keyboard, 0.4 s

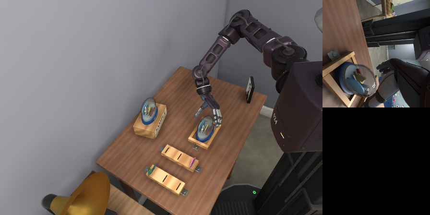R 129 800 610, -36 77 -53, 83 1 -55, 81, tips 12 -11 103, 17 89 104, 3 90 106, -11 90 102, -24 86 87. Base. Camera 901, -6 75 65, 100 9 0

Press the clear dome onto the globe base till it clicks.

> d35 r53 w16 e11
